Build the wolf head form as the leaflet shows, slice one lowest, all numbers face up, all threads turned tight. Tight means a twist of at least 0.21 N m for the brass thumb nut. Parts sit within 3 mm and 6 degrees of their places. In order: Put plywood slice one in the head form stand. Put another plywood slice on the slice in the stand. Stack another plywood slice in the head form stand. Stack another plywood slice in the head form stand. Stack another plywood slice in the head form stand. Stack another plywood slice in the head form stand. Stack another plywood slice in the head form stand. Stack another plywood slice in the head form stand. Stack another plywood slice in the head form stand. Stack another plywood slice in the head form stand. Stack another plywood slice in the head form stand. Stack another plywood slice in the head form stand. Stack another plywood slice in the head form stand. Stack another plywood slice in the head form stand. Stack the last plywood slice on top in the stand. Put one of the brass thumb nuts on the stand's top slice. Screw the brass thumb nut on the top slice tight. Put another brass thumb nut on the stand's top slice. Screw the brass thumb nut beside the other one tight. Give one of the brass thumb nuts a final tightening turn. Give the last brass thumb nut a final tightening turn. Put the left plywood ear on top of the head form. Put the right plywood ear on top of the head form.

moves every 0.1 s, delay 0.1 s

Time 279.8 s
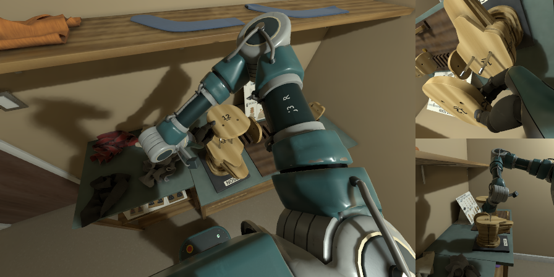C553 R503595336566494575506600503011t515534625i523560625m506560625r490543556l478541551e527529330 E480553

R499519499498501501500e491503499
R499516498
R499513498
R500507498
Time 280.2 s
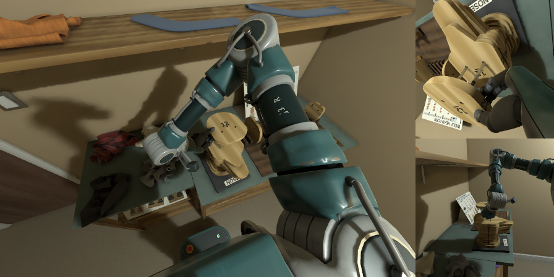C553 R503604336567497574505600500011t515534625i523560625m506559625r490543556l478541551e523530329 E480553

hold
hold
R499502499500500500500
R498505499
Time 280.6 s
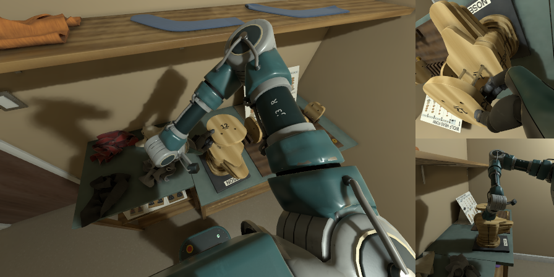C553 R503606336567497574505600500011t515534625i523560625m506559625r490543556l478541551e523532330 E480553

R498506499
R499506498500500500500
hold
hold
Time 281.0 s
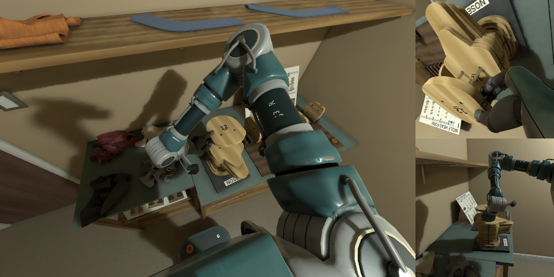C553 R503608336567498574504600499011t515534625i523560625m506559625r490543556l478541551e522533330 E480553

hold
hold
R500503499500500501500
R500520499499500507500
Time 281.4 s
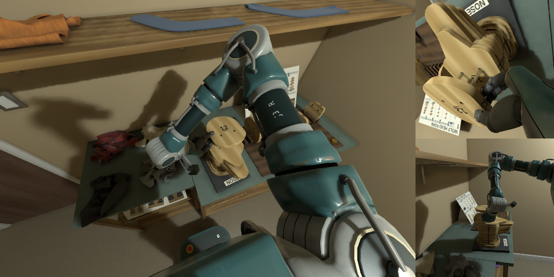C553 R503608336567498574504600499011t515534625i523560625m506559625r490543556l478541551e522534330 E480553

R500534498498500514500
R500526498498500516500
R499510498499500514500
R499501498499500513500i499492498
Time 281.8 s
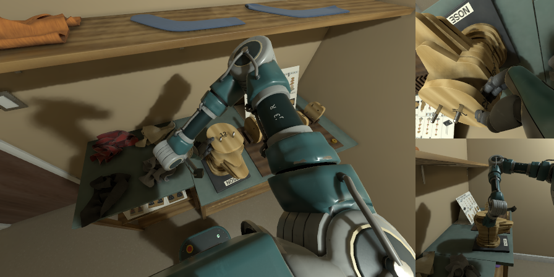C553 R503619336567510574488599497011t514534624i523560625m506561625r490543556l478541551e527539331 E480553

R499500498498500512500t502515495i499494498m499492497
R498500498497500509500t501505499i500498500m500497499
R497500499497500506500t501499500i500501500m500499499
R496501498496500505500t501498500i500502500m500500499e508496499
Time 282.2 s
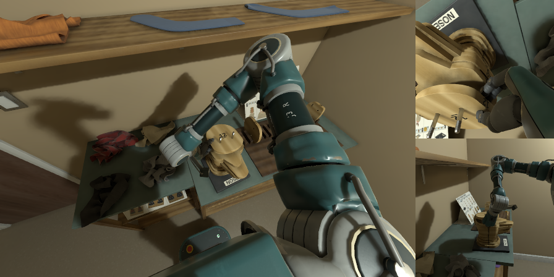C553 R502620336564523573472596494012t512535624i524560625m506562626r490543556l478541551e535538332 E480553

R496501498496500504500t501501500i500500499m500498499e509496500
R498500498496500504500t501501500i500500499m500499500
R498500498495500504500t500498500i500503500m500502499
R498500498495500504500t500497499
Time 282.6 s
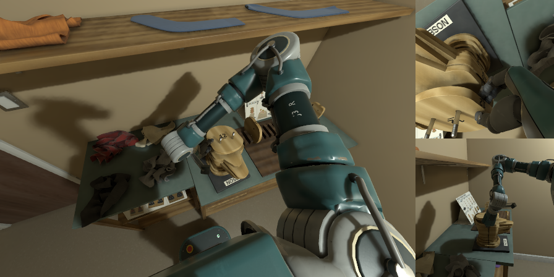C553 R502621335563531572466594489015t513532625i524561625m507563626r490543556l478541551e539537332 E480553

R497500498496500504500m499502499
R497500497496500504500t500499500i499500500
R497500498495500504500t501499500i500500501m500499500r500498503l500500503
R497501498495500504500r500499503l500499503
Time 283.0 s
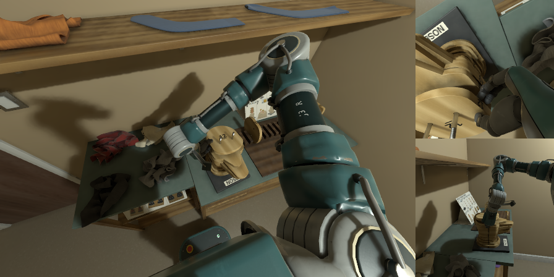C553 R500622335560540569460590482021t513529624i523564625m506566625r490543556l478541551e543537332 E480553

R498501498495500504500t502500500r500497504
R498501498496500504500i500499499r500498503l501498503
R497500498496500504500t501502500i500497499m500498500r500499507l501499506
R497500498495500504500t501504499i500495499r500500505l501499504
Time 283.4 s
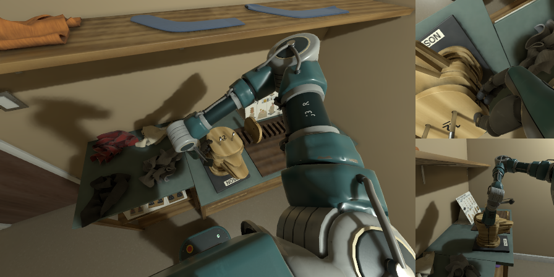C553 R499623334557549566455586476021t515529624i524564626m507565625r490540561l478540555e547537331 E480553

R498501499495500504500t501507498i499495499m500497499r500501501l500500501
R499501499496500504500t501508498m500497499r500500497l500500498
R499501499496500504500t500498501i500503500m500500501r500500501l500500501
Rt499495502
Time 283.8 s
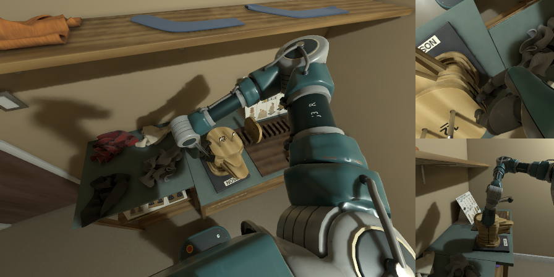C553 R499623334554557562449581470010t516535623i523559625m507561624r490540564l479539558e552538331 E480553

Ri501503501m500502501
hold
hold
R495490496t500498500i500502500m500502500
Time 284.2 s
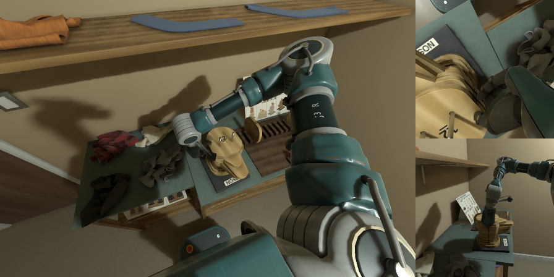C553 R498624334553559561448579468017t515531624i524563625m507563626r490540566l479539559e553538330 E480553

R491480494499500501500t500495500i500504500m500504500
R490470495498501506500t500496500i500504500
R494464497497501511500e527484490
R501460500496502514500e540485485
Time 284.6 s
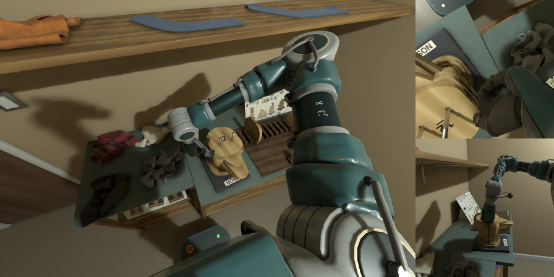C553 R496616333551562560445577467024t515527625i524566626m507566626r490540566l479539560e555535329 E480553

R507460504495502516500e549491480
R518467512495502516500
R529476520496502515500
R538486525496502513500
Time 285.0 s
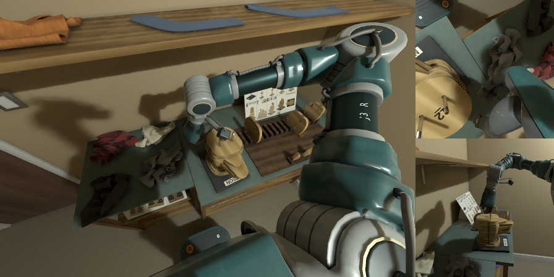C553 R497602334538574555430562465026t515527625i524567626m507567626r490540566l479539560e575531321 E480553

R543491528497501511500
R544494529497501511500
R544495529497501511500
R544496529497501510500
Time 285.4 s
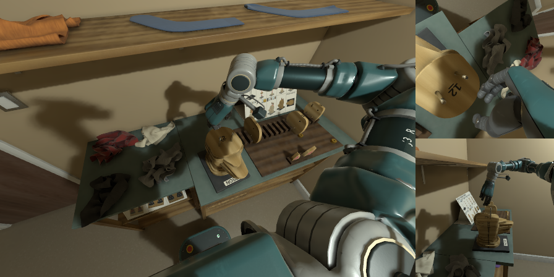C553 R513597346524583550419545463026t515527625i524567626m507567626r490540566l479539560e597540306 E480553

R543496529497501509500
R543498530498501509500
R543501530498501509500
R543503531498501508500e505503491
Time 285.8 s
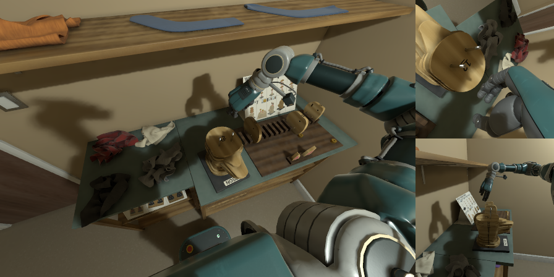C553 R532595359511588545412530463026t515527625i524567626m507567626r490540566l479539560e607546295 E480553

R542505531498501507500e501500498
R541506532498501507500e498500503
R540509531498501506500e494500509
R535516527499501506500
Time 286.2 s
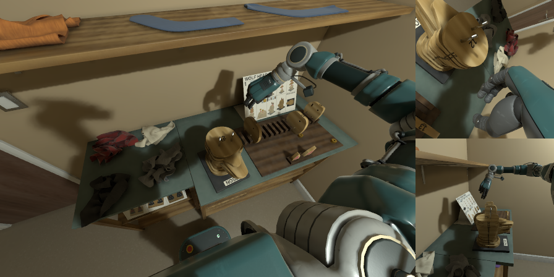C553 R552598374500591542408516463026t515527625i524567626m507567626r490540566l479539560e608547293 E480553

R528525521499501506500t500499500i500501500m500501500
R517537512499500505500
R507546505499500504500
R501550500499501504500
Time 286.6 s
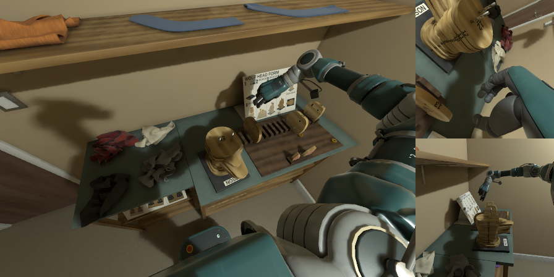C553 R564608384491592539407507464027t515526625i524568626m507568626r490540566l479539560e604549298 E480553

R500547498499501504500
R499538498500500503500e491510510
R499528498500500502500
R499515498
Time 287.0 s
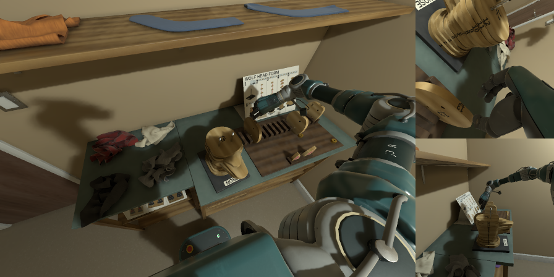C553 R565628384487592538407501465027t515526625i524568626m507568626r490540566l479539560e601554302 E480553

hold
hold
hold
hold
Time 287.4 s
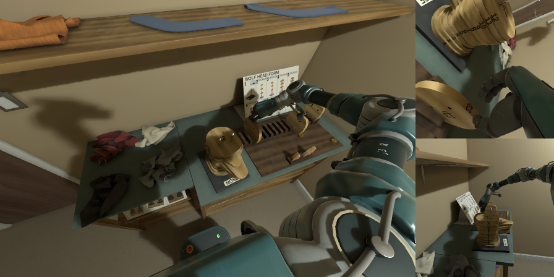C553 R565633384486591538407500465027t515526625i524568626m507568626r490540566l479539560e600555303 E480553

hold
hold
R498498498
hold
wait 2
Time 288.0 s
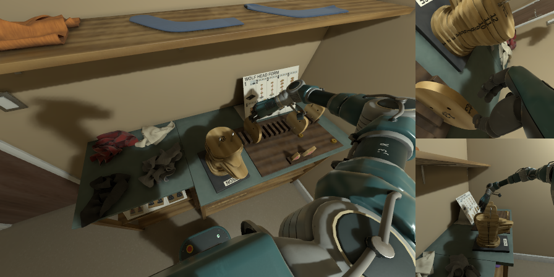C553 R565632384486592538407500465027t515526625i524568626m507568626r490540566l479539560e600555303 E480553

R502503500501501501500
R505508500501502501500
R504513500
R500514499e495512505
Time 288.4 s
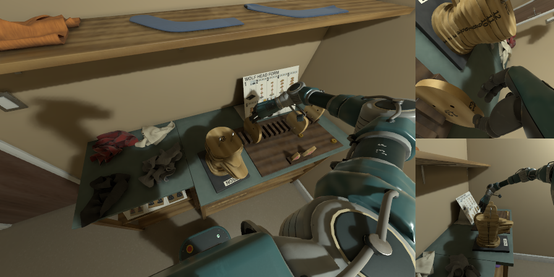C553 R566635384486591539406500466027t515526625i524568626m507568626r490540566l479539560e600556304 E480553

R498515498e496516503
R500514498t500504500i500496500m500496500e496514502
R500508498t500506500i500494500m500494500e497510502
R499502498i500494500m500494500e498506502
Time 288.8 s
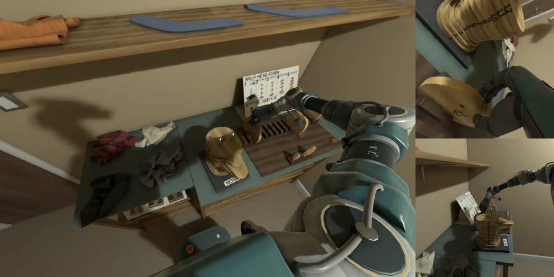C553 R566641385486591539406500466023t515528625i524566626m507566626r490540566l479539560e599561304 E480553

R499500498t500505500i500494500m500494500e498504502
R499500498t500505500i500494500m500494500e498504502
Rt500500499i500494500m500494500e498504502
Rt501506498i499497499m499497498
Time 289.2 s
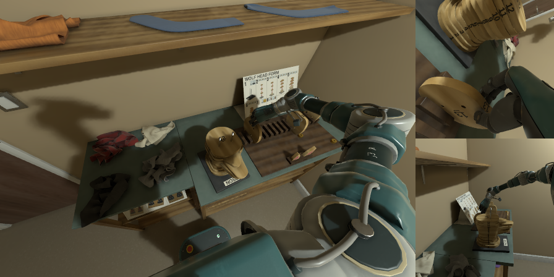C553 R566642385486591539406500466013t515531625i524560626m507559626r490540566l479539560e599562304 E480553

Rt502515495i498495497m499495496r500500498l500500498
Rt503523492i498493496m499493495r500500497l501500497
R499497499i498491497m500491496r500500497
R499489498r500500497l501501497
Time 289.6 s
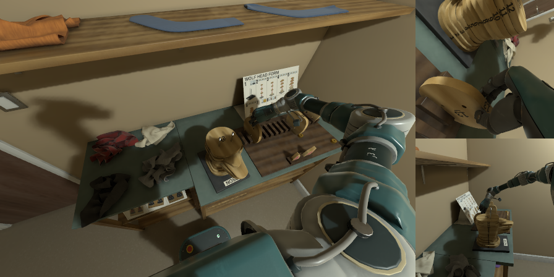C553 R566642384486591539406500466011t515533624i524559625m506559625r490540564l479539557e599563304 E480553

R499478498t502519494i498490497r500500497
R499470498i499490496r500500497l500500498
R498467497500500498500r500500497l500500498
R492469494502500494500
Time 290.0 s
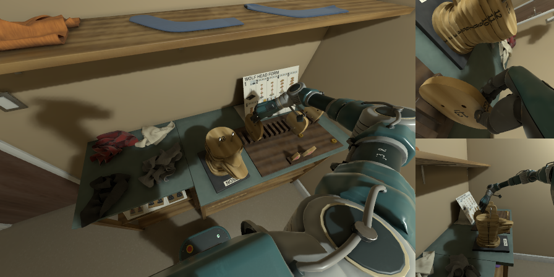C553 R566635384486591539406500466011t515533624i523559626m507559625r490540560l479540555e601560302 E480553

R486473489504499490500r500501497l500501498
R481476484505499487500
R479477482506499484500
R477477482507499483500r499501499l500501499
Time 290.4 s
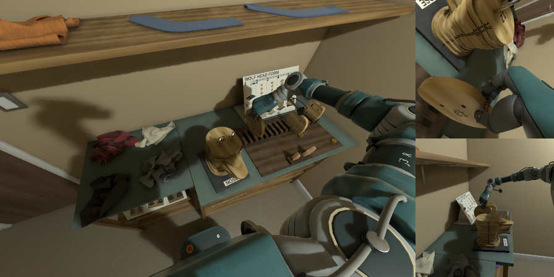C553 R561623381498590543407514466011t515533624i524559625m507559626r490541557l479540552e605555296 E480553

R477477482507499483500
R477477482507499484500
R477477482507499484500r500502499
R477478482507499483500
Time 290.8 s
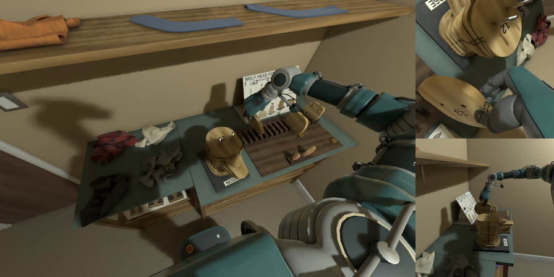C553 R552612373521582553416542467011t515533624i524559625m507559626r490542556l478541551e608552294 E480553

R477478482507499483500
R478477482508500483500
R478478482508500483500e488492516
R478479482507499483500e484490520
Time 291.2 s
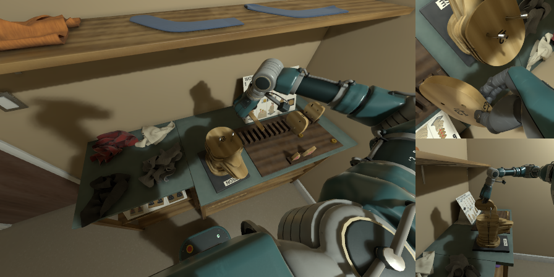C553 R543603367539568562429565473011t515533624i524559625m507559625r490543556l478542551e605550298 E480553

R477481481507499483500e480490523
R475485480507499483500
R473489478507499483500
R472493477507500483500
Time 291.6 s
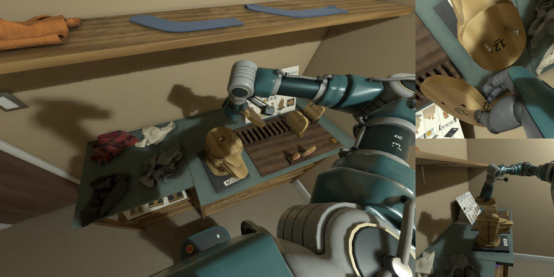C553 R534595359553550569448583479011t515533624i524559625m507559625r490543556l478542551e596546308 E480553

R471497476507500483500
R469500474507499483500e448492532
R468501474507499483500e442484530
R468501474507499483500e433477525
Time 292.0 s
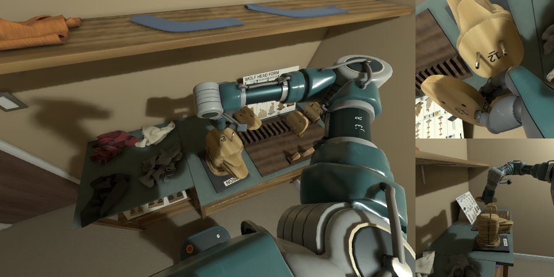C553 R522593349562528574471595488011t516533624i524559625m507559625r490543556l478542551e578543322 E480553

R469502474507499483500e428476519
R471502475507500484500e427479512
R474501477507500485500e430481505
R479501482505500487500e441485499
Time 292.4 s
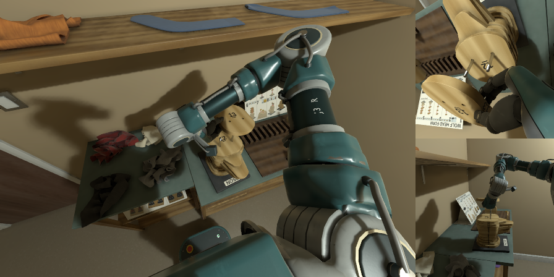C553 R511593340565507576492600497011t516533624i524559625m507559625r490543556l478542551e548533330 E480553

R484501486504500491500e456488496
R491500492502500495500e474493496
R497499496t500520493i498491497
hold
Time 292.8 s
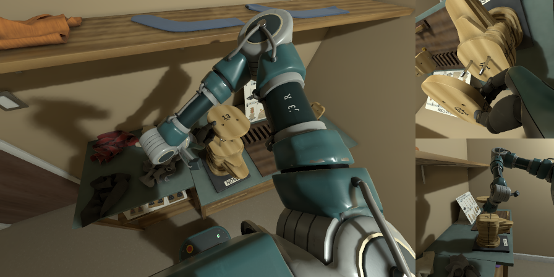C553 R504593335565493576507600503011t516533624i524559625m507559625r490543556l478542551e529528330 E480553

hold
hold
hold
R499500498
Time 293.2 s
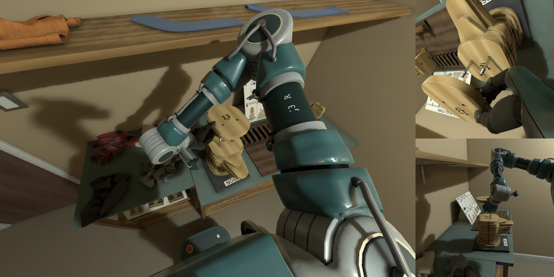C553 R504593335565494576506600503011t515533624i524559625m507559625r490543556l478542551e528528329 E480553

hold
R499500499
hold
hold
hold
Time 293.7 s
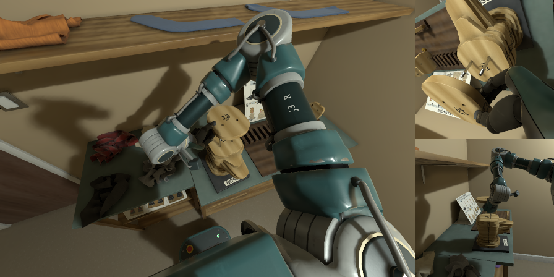C553 R504594335565494576506600503011t515533624i524559625m507559625r490543556l478542551e528528329 E480553

R500510498e495501500
R500520498500500501500e488500498
R499523498e486499498
R499519498499500501500e489504499
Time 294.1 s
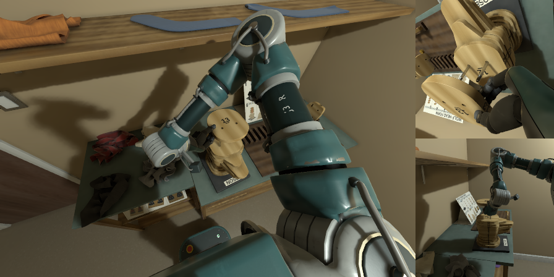C553 R504599335565494576505600503011t515533624i524559625m507559625r490543556l478542551e525528329 E480553

R499516498499500501500e496508502
R500513499e498508502
R500508499
hold
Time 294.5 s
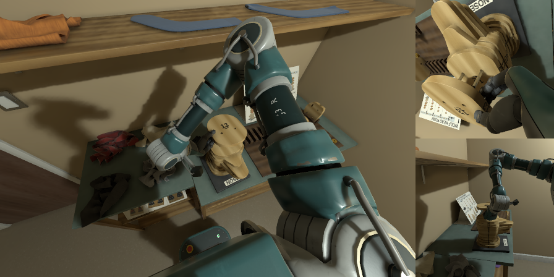C553 R504606335565496576504600502011t515533624i524559625m507559625r490543556l478542551e522531329 E480553

hold
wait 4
R500499499
hold
hold
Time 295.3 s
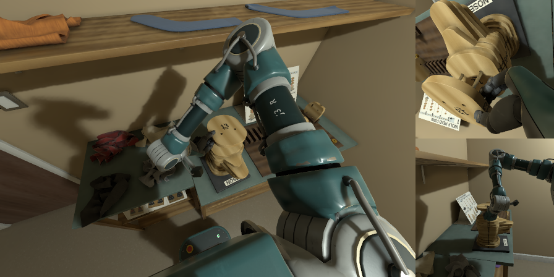C553 R504606335565496576504600502011t515533624i524559625m507559625r490543556l478542551e522531329 E480553

hold
R499501498
R499504497
R499506498
R499506499
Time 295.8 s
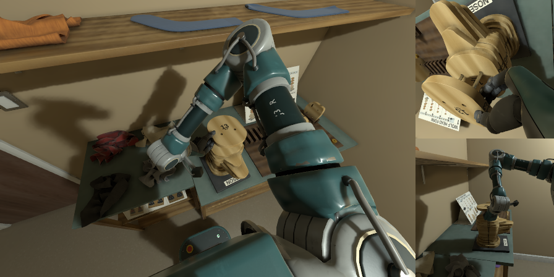C553 R504607335565496576504600502011t515533624i524559625m507559625r490543556l478542551e522532329 E480553

hold
R499501498500500501500
hold
hold
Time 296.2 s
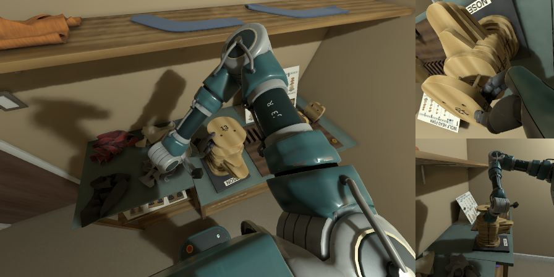C553 R504609335565496576504600502011t515533624i524559625m507559625r490543556l478542551e521533330 E480553

hold
R500501499500499500500
R499511499499499507500
R499521498498500514500
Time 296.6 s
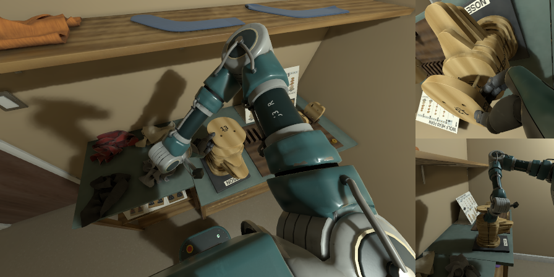C553 R504610335564498577502600501011t515533624i524559625m507559625r490543556l478542551e522533330 E480553

R500516498497500515500
R499506499497500514500
R499500499497500513500
R499499498498500511500t502515495i499494498m499492496
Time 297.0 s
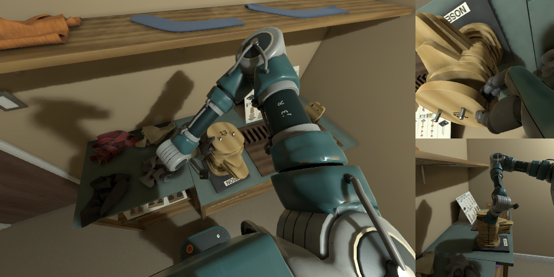C553 R504616335563515576480598497011t513534624i524559625m507560626r490543556l478542551e529535331 E480553

R498499498497500508500t501505499i500498500m499497499
R497500498496500506500t501499500i500501500m500499499
R497501497496500505500t501498500i500501500m500500499
R497501497496500504500t501501500i500500499m500498500
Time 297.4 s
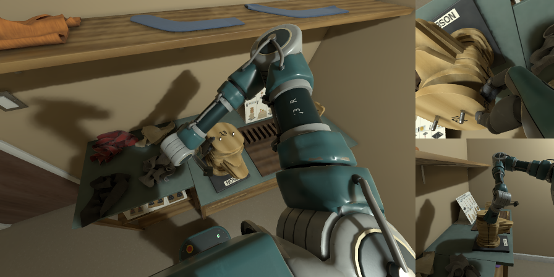C553 R503616334561526575469595492014t513532624i524559625m507562626r490543556l478542551e537534331 E480553

R497500498495500504500t500501500i500501500m500499500
R497500498495500504500t500497500i500504500m500502499
R498500498496500504500m500503498
R497500498496500504500t500497499
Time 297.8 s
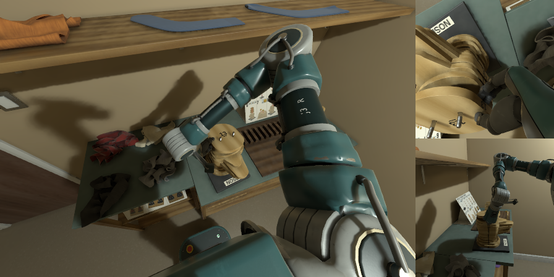C553 R502617334559534573464592486018t513530624i524562625m507563626r490543556l478542551e542534331 E480553

R497500498495500504500t501500500r500499502l500499502
R497500498495500504500m499500500r500497503l500499504
R498500498495500503500t501501500r500498506l500499503
R498501497495500503500
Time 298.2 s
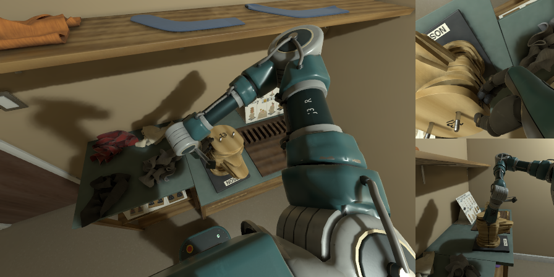C553 R501618334557543570458589480021t514529624i524564625m507565625r490541559l478540554e546534331 E480553

R497501498496500504500t501500500l500500502e508499498
R497501498496500504500t501501500i500499500m500498500r500500505l501499505
R498501498495500504500t501504499i499498499r500500504l501499504
R498501498495500504500t501501500i500499500l501499503
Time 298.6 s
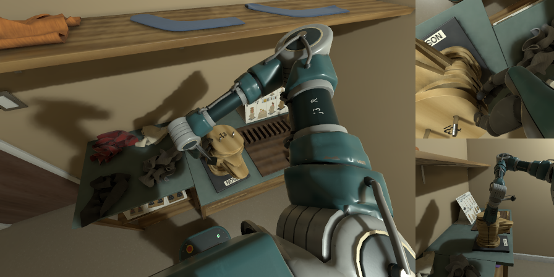C553 R500618333554551567454585474019t515530624i524563625m506564625r490540565l478539558e549533330 E480553

R499501499495500504500t501505499i499498499m500498499l501500500
R499501499496500503500t501510497i499495499m500495498r500500497l500500498
R499501499498500502500t500499500i500501500m500499500r500499500l500500501
Rt500503500i500499500m500498500r500500499l500500499
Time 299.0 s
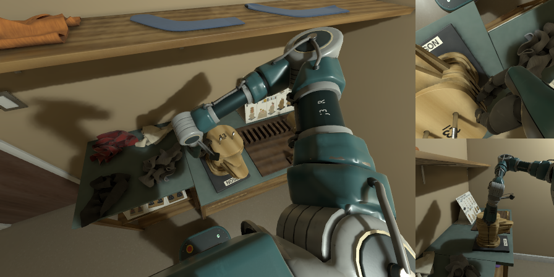C553 R499619333551558563449580468008t516537622i523560624m506560624r490541564l479539558e554534329 E480553

Rt499494502i501503501m500503501r500500502l500500501
R499499499500500500500r500500501
hold
R499498498t500495501i500503501m500503501
R495490496t500494500i500505500m500505500
